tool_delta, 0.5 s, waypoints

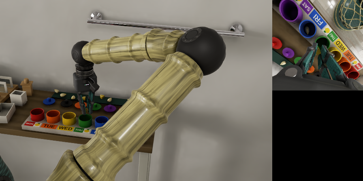R -166 632 974, 0 100 1, -93 0 -36, 14. Camera 714, 2 49 87, 100 -5 0

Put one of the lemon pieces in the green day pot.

R529511512500501500499
